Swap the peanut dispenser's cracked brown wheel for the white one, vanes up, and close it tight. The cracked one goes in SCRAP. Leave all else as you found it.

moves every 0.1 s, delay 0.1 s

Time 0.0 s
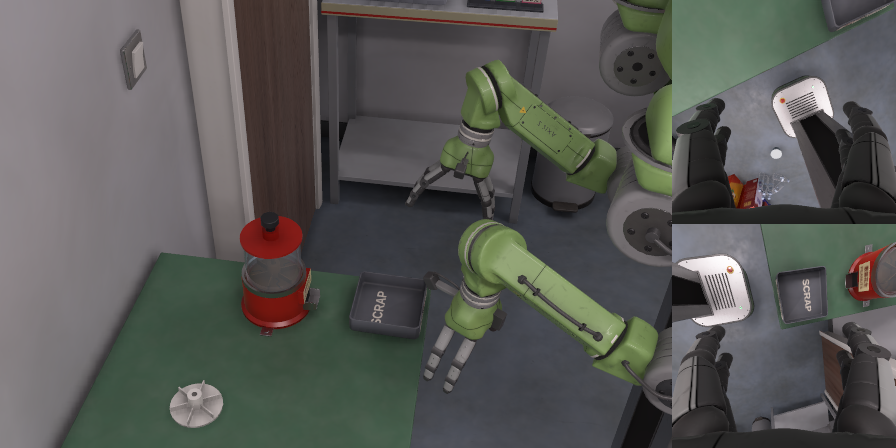C540 R550739543480597489406484532126t518426647i518574647m482574647r482426647e629714533 L550753470494599514558492581126t518574647i518426647m482426647r482574647e618718429

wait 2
L499501499499500501500
L496501497498501502500
L492502494497501504500
L488503492496501505500
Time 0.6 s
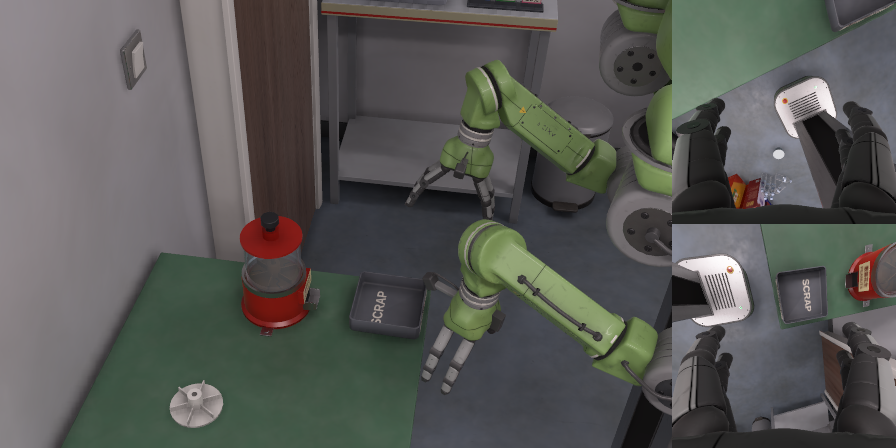C540 R550739543480597489406484532126t518426647i518574647m482574647r482426647e629714533 L548754469492599512559495581126t518574647i518426647m482426647r482574647e618718429

L486503491495501507500e501500500
L483503489494502508500e502499499
L480503487493503509500e501499500
L476502486492503511500e501500500
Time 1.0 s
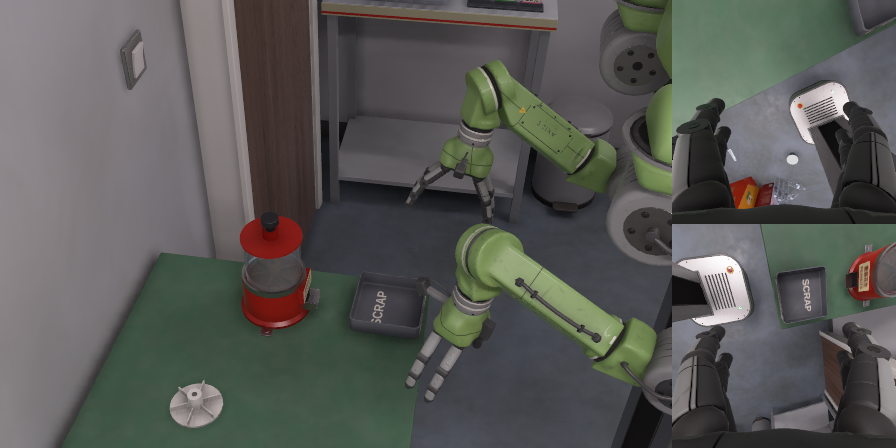C540 R550739543480597489406484532126t518426647i518574647m482574647r482426647e629714533 L541756464482598504561508579126t518574647i518426647m482426647r482574647e618718429

L473501485491504513500e501501499
L471499485491505514500e502501499
L469497485490505516500e502500499
L467494485489506517500e502500499
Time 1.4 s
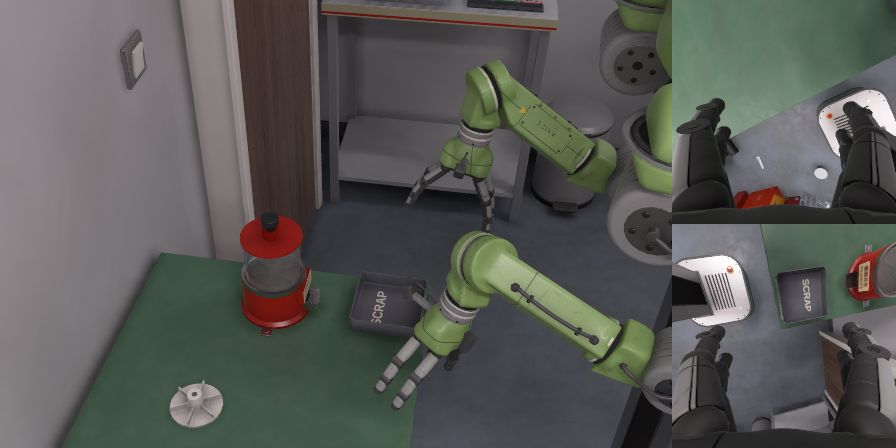C540 R550739543480597489406484532126t518426647i518574647m482574647r482426647e629714533 L529756457463593493562530572126t518574647i518426647m482426647r482574647e618718429

L466492487488507518500e501500499
L465489489488508519500e501500499
L465485492488509519500e502500499
L465482496488511520500e502500499
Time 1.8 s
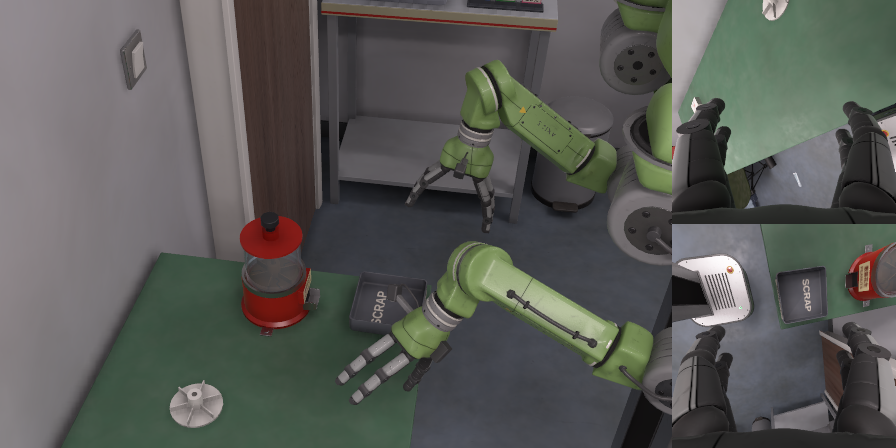C540 R550739543480597489406484532126t518426647i518574647m482574647r482426647e629714533 L511750450437575482557561555126t518574647i518426647m482426647r482574647e618718429

L466479501487512521500e502500499
Re500501500 L468477506487513522500e502499499
L471475511487515522500e503501499
Re500502500 L475474517488517522500e503500499
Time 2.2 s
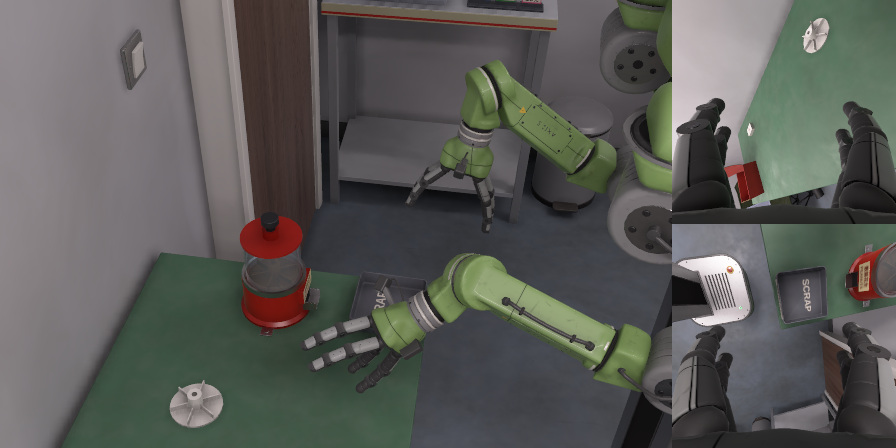C540 R550739543480597489406484532126t518426647i518574647m482574647r482426647e629714533 L495740453414548484543585530126t518574647i518426647m482426647r482574647e618718429

L480474524488519522500e503501499
L485475530488520521500e502500499
Re500501500 L491476535487521521500e501500500
L497476541487523521500e501500500
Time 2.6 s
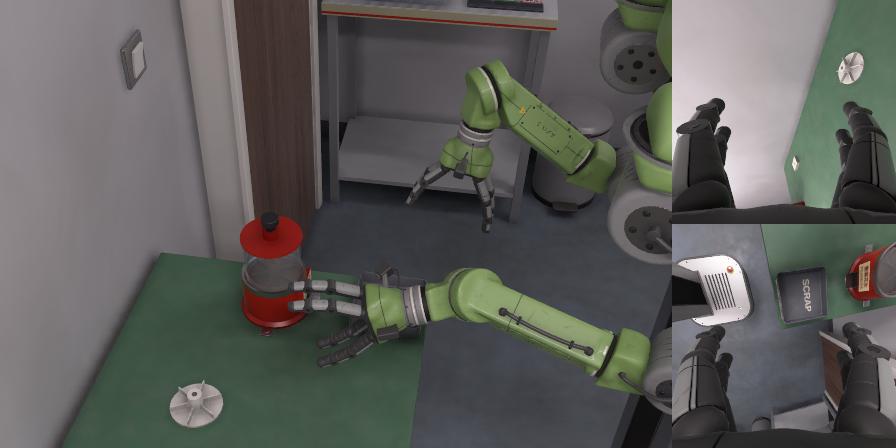C540 R550739543480597489406484532126t518426647i518574647m482574647r482426647e629715533 L487728465402518505518598503126t518574647i518426647m482426647r482574647e619718429

Re500501500 L503478546485525521500e500501501
Re500501500 L508477549482526523500e498501503
L513478552478527525500
L518480556473527527500
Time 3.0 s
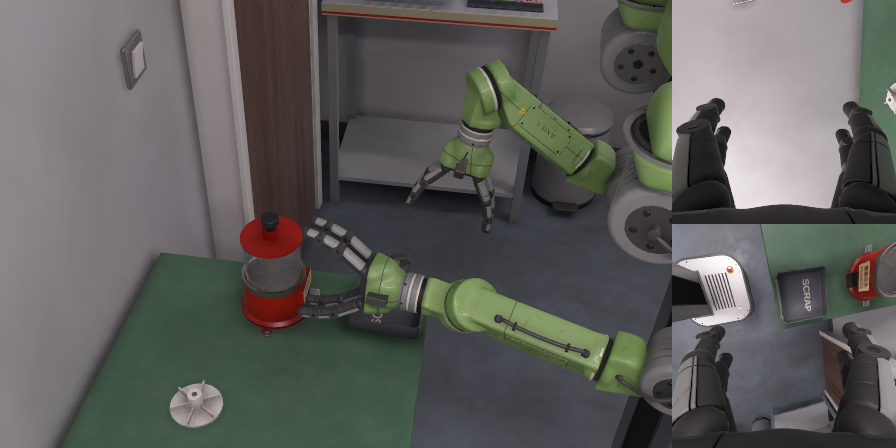C540 R550739543480597489406484532126t518426647i518574647m482574647r482426647e628715533 L490717488409493540481595475126t518574647i518426647m482426647r482574647e617719430

L522485557468527529500
L524492556464527531500
L524502552460526533500
L522512544457525534500
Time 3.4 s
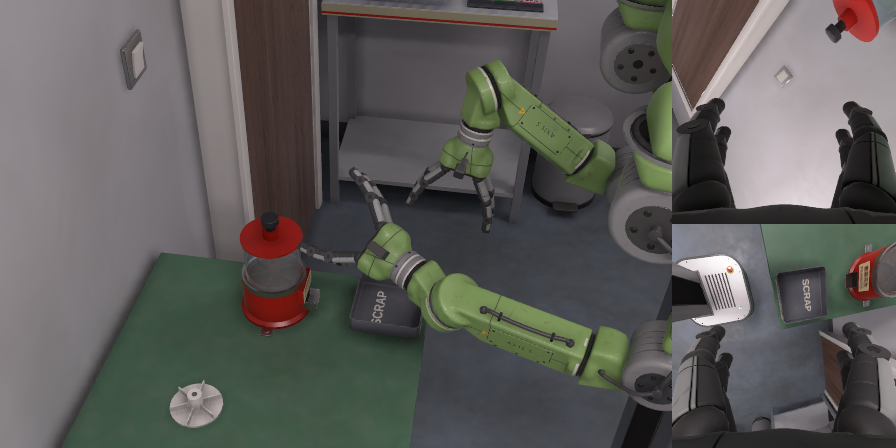C540 R550739543480597489406484532126t518426647i518574647m482574647r482426647e628715533 L499713510432488573437561452126t518574647i518426647m482426647r482574647e612719433

L518522533455524533500
L513529521456522531500
L508533509457521528500
L504532497459520523500
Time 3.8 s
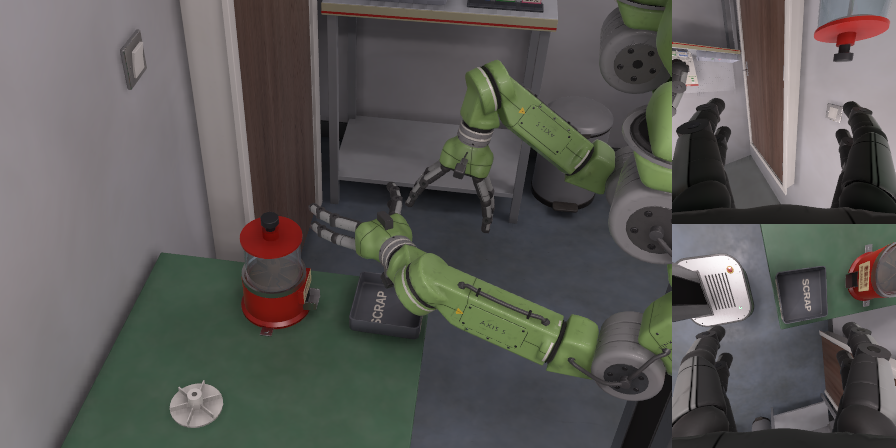C540 R550739543480597489406484532126t518426647i518574647m482574647r482426647e628715533 L506724524461519590408491462126t518574647i518426647m482426647r482574647e603719437

L500530487462519519500
L498525480464517516500
L496520474466516513500
L495514470469514511500
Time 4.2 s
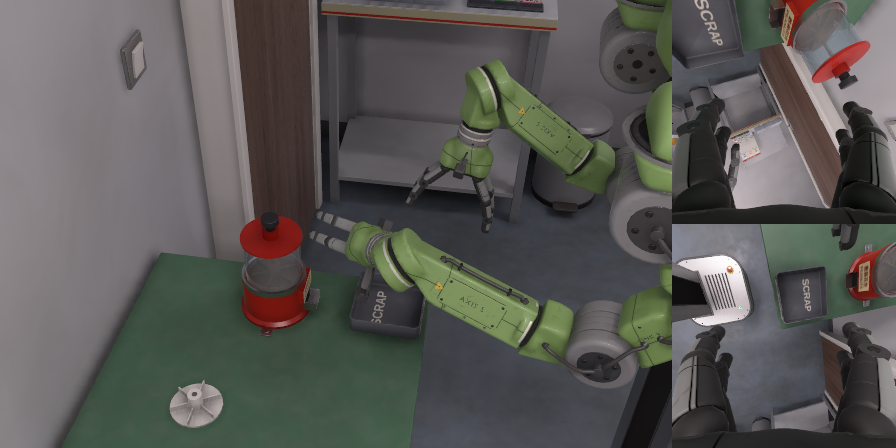C540 R550739543480597489406484532126t518426647i518574647m482574647r482426647e628715533 L506738517474558577411455504126t518574647i518426647m482426647r482574647e594718441

L495510468471513509500
L495505467473511507500
L494500466476509506500
L494498466478508505500
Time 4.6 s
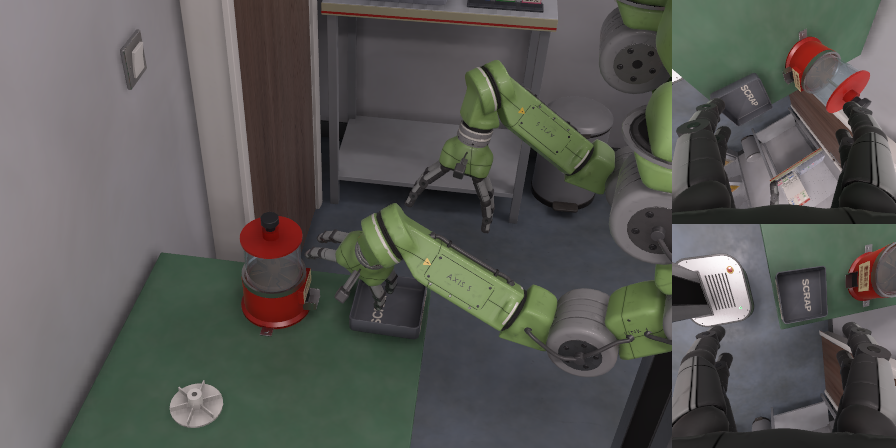C540 R550739543480597489406484532126t518426647i518574647m482574647r482426647e628715533 L503742500477585548422454543126t518574647i518426647m482426647r482574647e586713444

L495496468479507504500
L496494470481506503500
L496492473484505502500
L497492476486504501500
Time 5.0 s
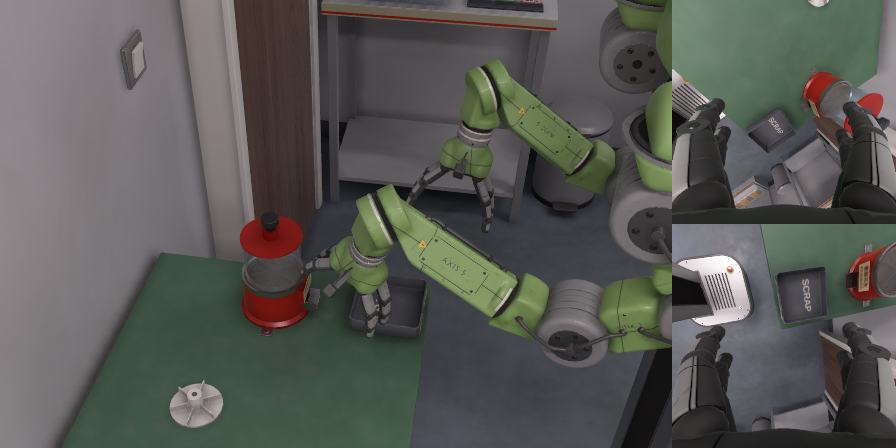C540 R550739543480597489406484532126t518426647i518574647m482574647r482426647e628715533 L501741487476593527428464560126t518574647i518426647m482426647r482574647e583711445

L497493480488503501500
L498493483490502501500
L499494487492502501500
L500496491495501501500
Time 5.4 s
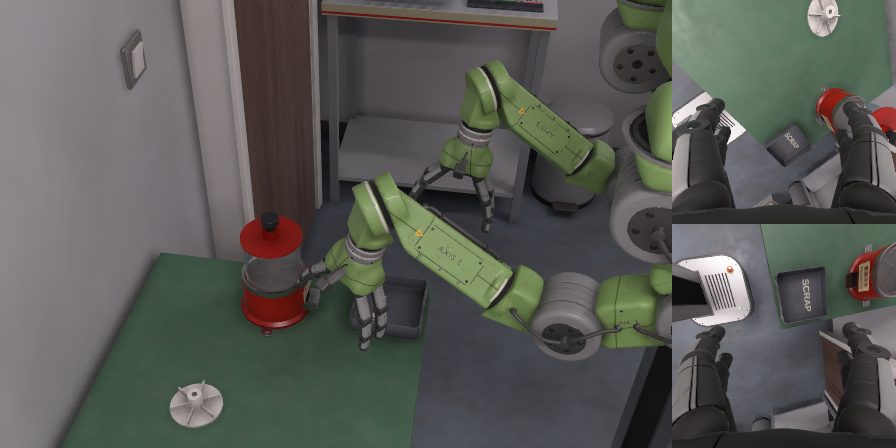C540 R550739543480597489406484532126t518426647i518574647m482574647r482426647e628715533 L499738478476596512431474568126t518574647i518426647m482426647r482574647e581708445

hold
L501499499499500500500
hold
hold
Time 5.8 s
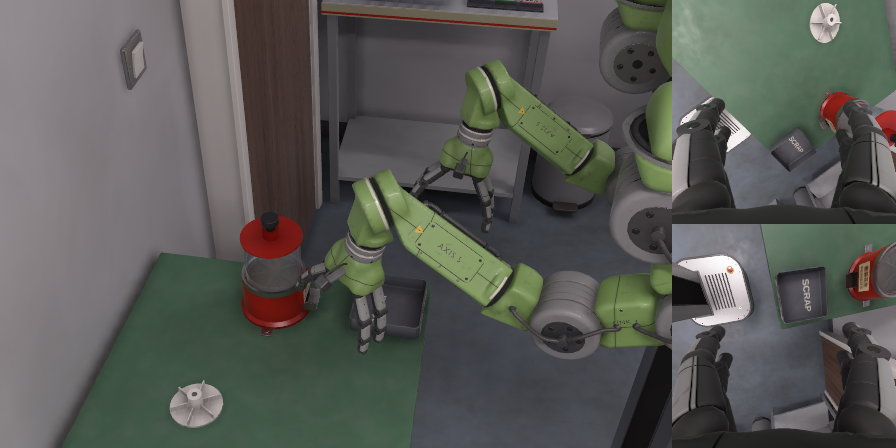C540 R550739543480597489406484532126t518426647i518574647m482574647r482426647e628715533 L499737476476597509432477570126t518574647i518426647m482426647r482574647e581708446

hold
hold
L502499499
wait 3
B501495500
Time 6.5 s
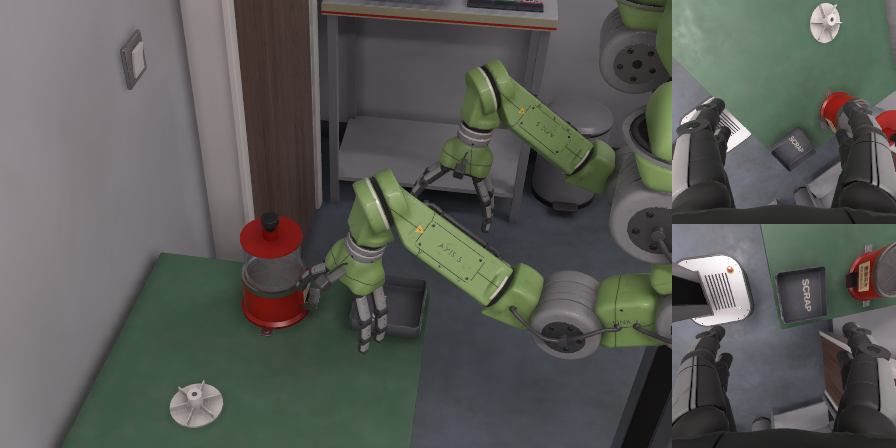C540 R550739543480597489406484532126t518426647i518574647m482574647r482426647e628715533 L500737476476597509432477570126t518574647i518426647m482426647r482574647e581708446

B503484500
B505470500
B507459500
B508451501
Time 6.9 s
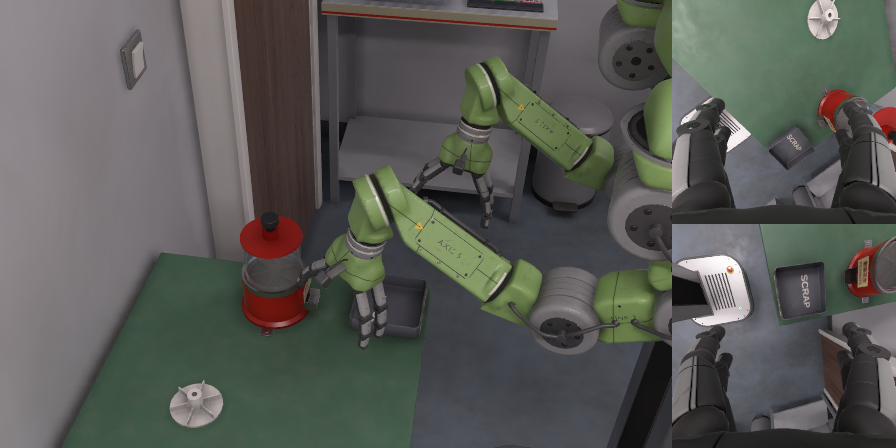C540 R550739547480597490406484531126t518426647i518574647m482574647r482426647e629715540 L500737481476597510432476569126t518574647i518426647m482426647r482574647e581708452

B509448501
L501499501 B508451500
B507458500
B505468500
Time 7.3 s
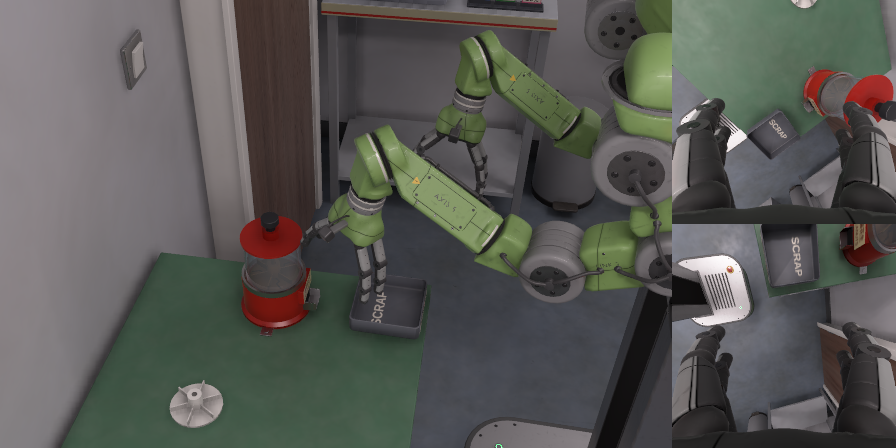C540 R551740576480597489406484532126t518426647i518574647m482574647r482426647e629715566 L500737509476597508432477570126t518574647i518426647m482426647r482574647e581708479

B503482501
R501498494
hold
hold
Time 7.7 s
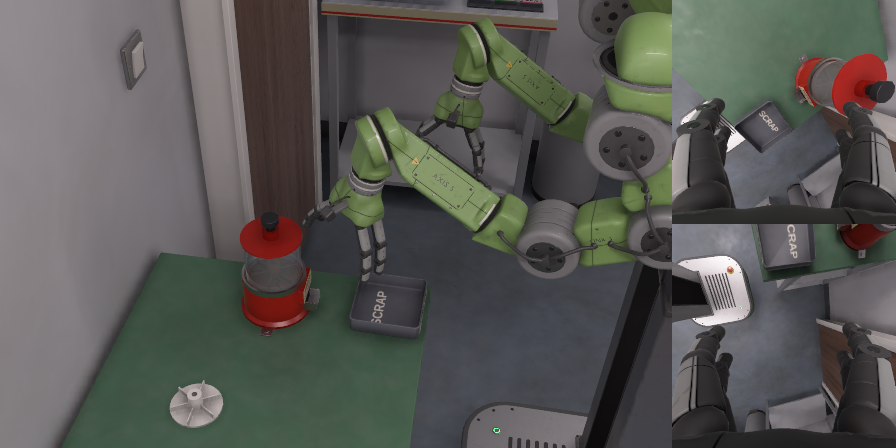C540 R551739582480597489406484531126t518426647i518574647m482574647r482426647e629715571 L500737515476597508432477570126t518574647i518426647m482426647r482574647e582708483

hold
hold
hold
hold
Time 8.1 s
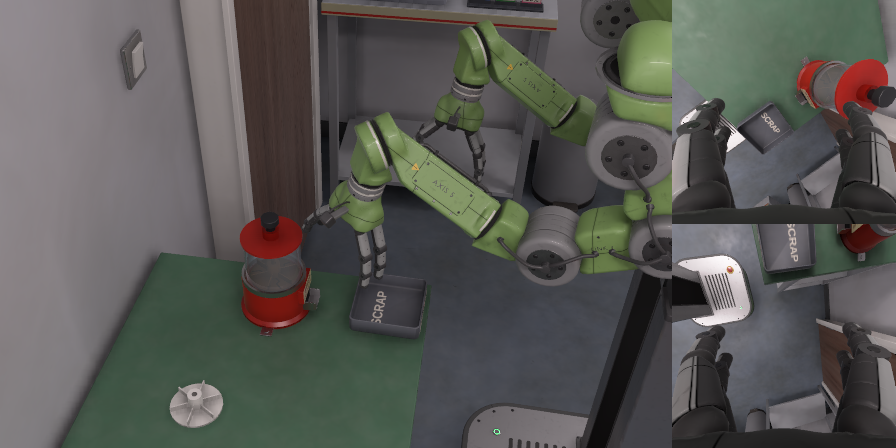C540 R551739580480597489406484531126t518426647i518574647m482574647r482426647e629715571 L500737513476597509432477569126t518574647i518426647m482426647r482574647e581708483

hold
hold
hold
R493507500 L497499502t500496500i500505500m500505500r500495500
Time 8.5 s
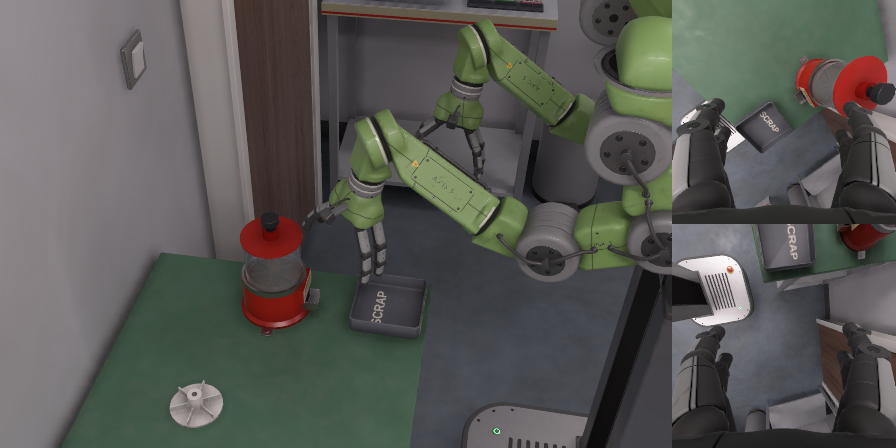C540 R551739581480597489406484531126t518426647i518574647m482574647r482426647e629715571 L500737514476597509432477569126t518574647i518426647m482426647r482574647e581708483

R485516502 L493498506t500490500i500510500m500510500r500490500
R480521503 L491498509500500499500t500488500i500512500m500512500r500488500
R478522503 L490498509t500490500i500511500m500511500r500489500
R481519502 L488498510499501499500t500493500i500511500m500511500r500489500
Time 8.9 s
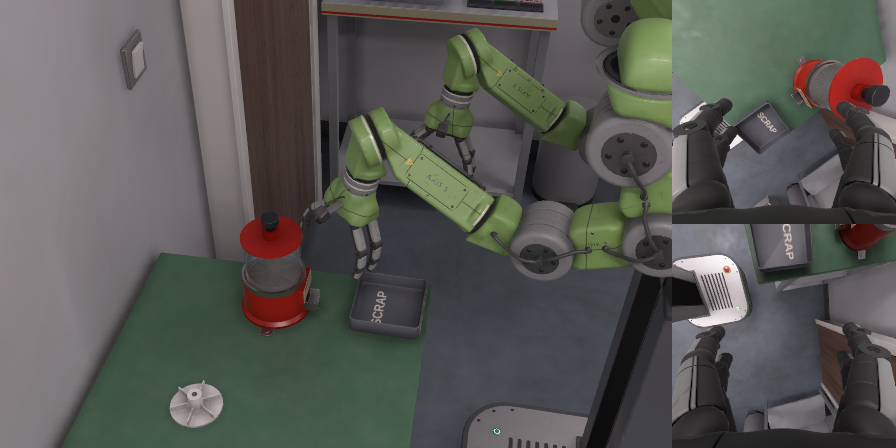C540 R544746581480597489406484531126t518426647i518574647m482574647r482426647e622721573 L497737516477597509432477569109t518562647i518438647m482438647r482562647e577706485

R486514501 L486498511499501498500t500495500i500511500m500511500r500489500
R493507500 L484497512499501497500t500495500i500511500m500511500r500489500
L483496513499501497500t500494500i500511500m500511500r500489500
L483496514499502496500t500492500i500511500m500511500r500489500
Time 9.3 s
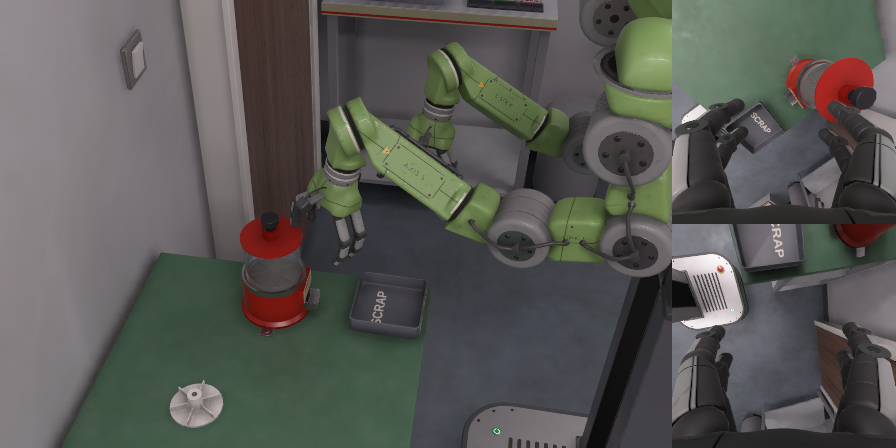C540 R538752582480597489406484531126t518426647i518574647m482574647r482426647e619723574 L491736521480598507432481571090t518556647i518449647m482449647r482550647e570703489

L482497515498502496500t500492500i500512500m500512500r500489500
L481497515498502496500t500491500i500512500m500512500r500488500
L481497515498502495500t500491500i500512500m500512500r500488500
L481496515498502495500t500491500i500512500m500512500r500488500
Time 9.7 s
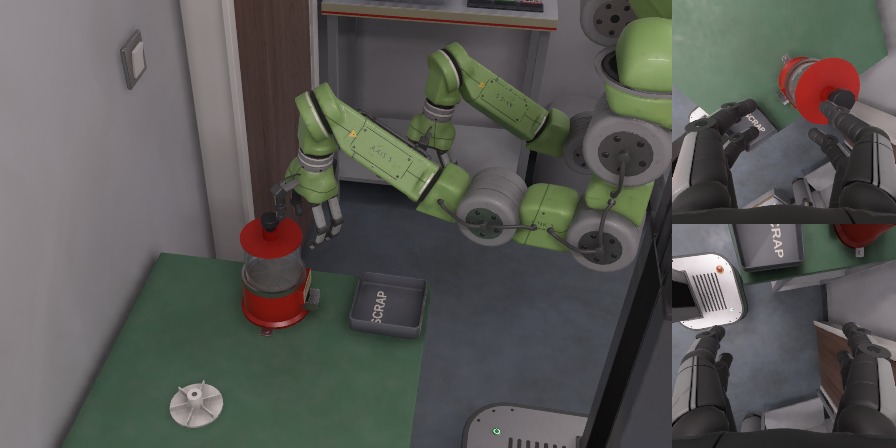C540 R538752582480597489406484531126t518426647i518574647m482574647r482426647e619723573 L481735528489599505433489573063t518544647i518465647m482465647r482535647e554695496

L482496514498502496500t500490500i500506500m500506500r500494500
L484496513499502497500t500488500i500506500m500506500r500494500
L485496512499501497500t500488500
L486497511499501497500t500493498i500513496m500513496r500486496
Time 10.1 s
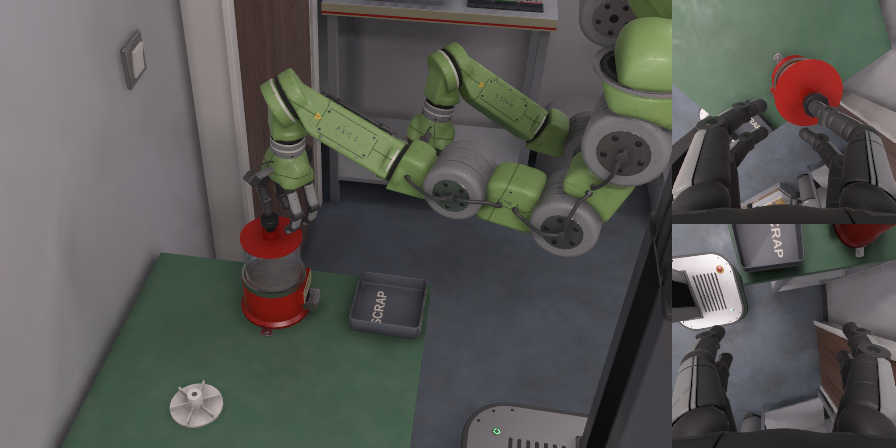C540 R538752582480597489406484531126t518426647i518574647m482574647r482426647e619723573 L474734533495600502434495575043t518533647i518474647m482474647r482527647e546688501

L487497511499501498500t500498500i500501500m500501500r500499500
L490497509499501499500t500498500
L493498506
L494498504
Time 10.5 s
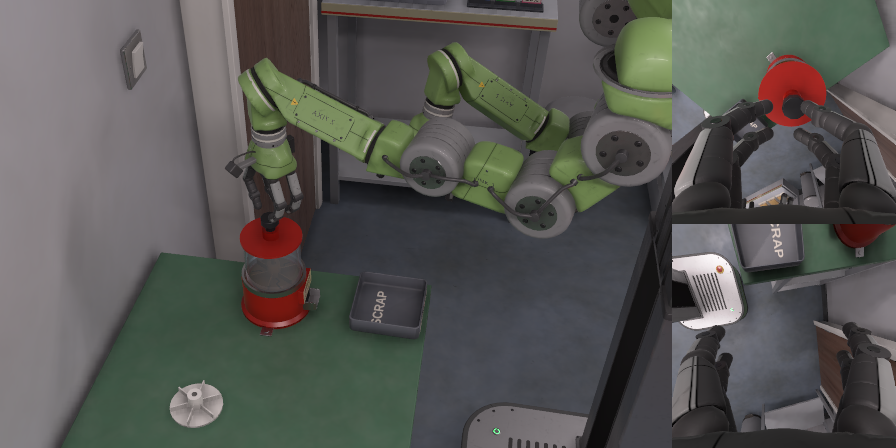C540 R538752582480597489406484531126t518426647i518574647m482574647r482426647e619723573 L468733538500600500435500576031t518525647i518478647m482478647r482522647e537681506

L495498503i500499500m500499500r500501500
L497499502500500500500
hold
hold
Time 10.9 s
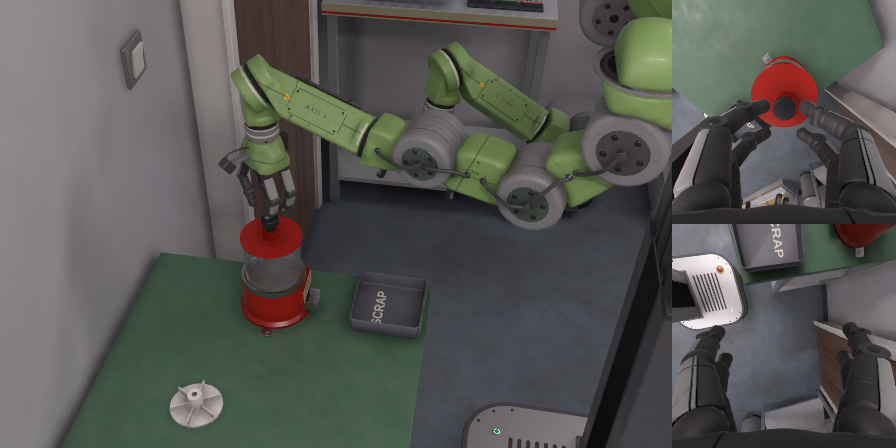C540 R538751582480597489406484531126t518426647i518574647m482574647r482426647e620723573 L465733540500600500436500576032t518524647i518476647m482476647r482524647e535679507

L502499499
hold
hold
hold
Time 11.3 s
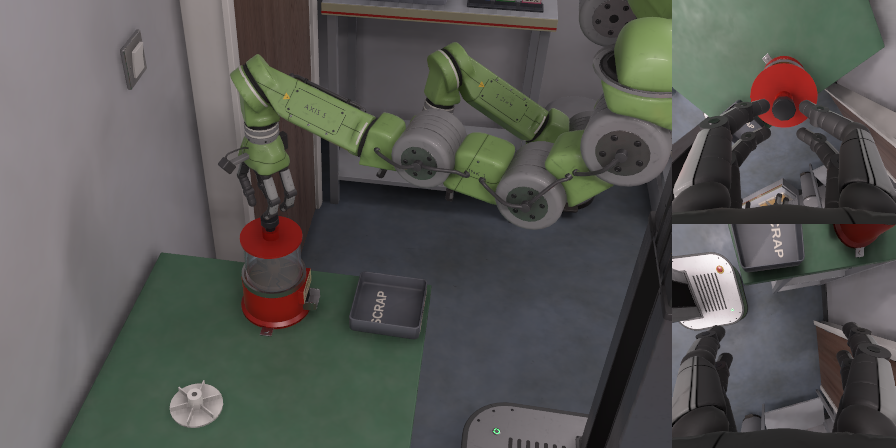C540 R538752582480597489406484531126t518426647i518574647m482574647r482426647e619723573 L466733540500600500436500576032t518524647i518476647m482476647r482524647e535679507

R502499499
hold
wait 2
L502497500
L502498500
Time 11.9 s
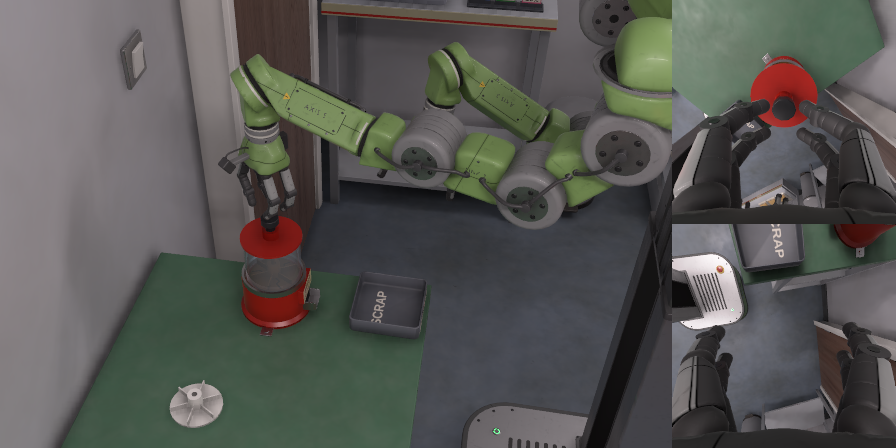C540 R539751582480597489406484531126t518426647i518574647m482574647r482426647e620723573 L466733540500600500436500576032t518524647i518476647m482476647r482524647e535679507

L502511500
L502525500
L502525499
L501518499
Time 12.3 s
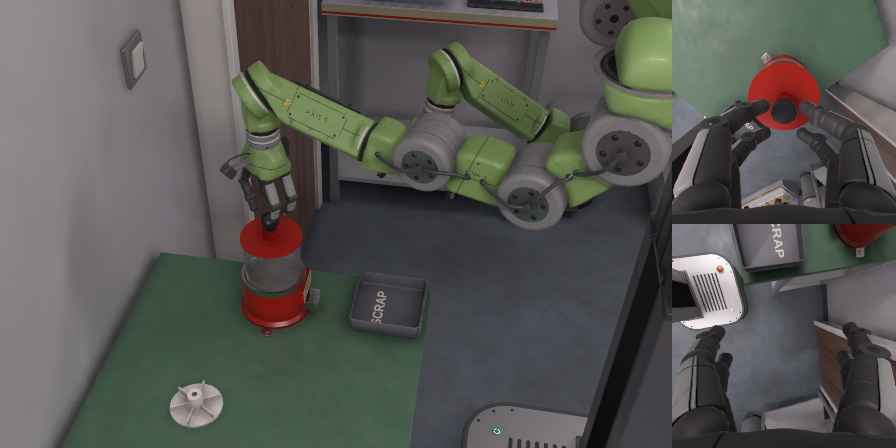C540 R539751582480597489406484531126t518426647i518574647m482574647r482426647e620723573 L466739540500600500436500576032t518524647i518476647m482476647r482524647e536683507

L501509499
hold
L502500499
hold
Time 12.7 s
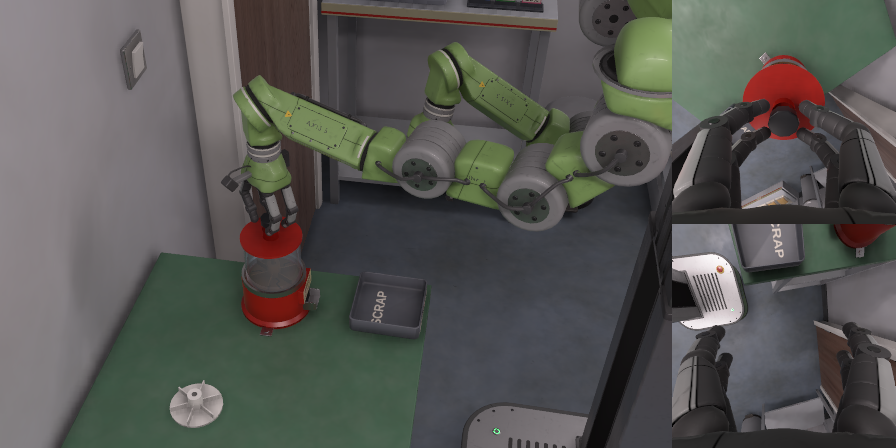C540 R538751582480597489406484531126t518426647i518574647m482574647r482426647e620723573 L466743540500600500436500576032t518524647i518476647m482476647r482524647e536685507

hold
hold
L501499499500499500500t500495500i500505500m500505500r500494500
L501499499500498500500
L501499499500497500500t500495500i500505500m500505500r500494500
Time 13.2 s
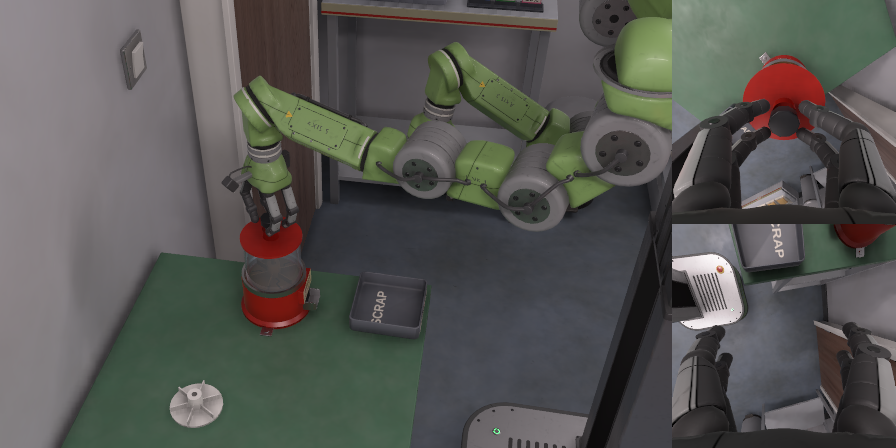C540 R539751582480597489406484531126t518426647i518574647m482574647r482426647e620723573 L466743540500600500435500576029t518523647i518477647m482477647r482523647e536685507

L501499499500497500500t500495500i500506500m500506500r500494500
L502499500501497500500t500495500i500505500m500505500r500494500
L502499500501497500500t500495500i500506500m500506500r500494500
L501499499500497500500t500500499i500501500m500506500r500499500
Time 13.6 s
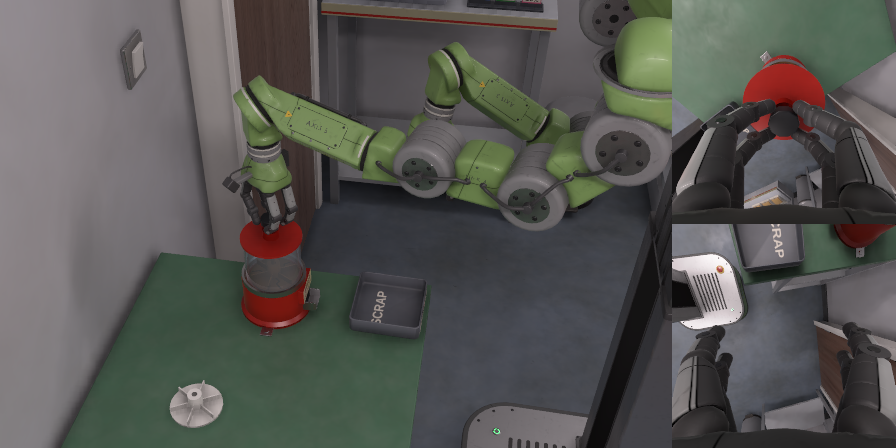C540 R539751582480597489406484531126t518426647i518574647m482574647r482426647e620723573 L466743540500600500431500573017t518516647i518483647m482484647r482515647e536684507

L501500499500496500500t500495498i500507497m500506497r500493497
L502500499500489500500t500488496i500517493m500515493r500484493
L501499499500479500500t500485494i500520491m500519491r500480491
L501499500500462500500m500517492
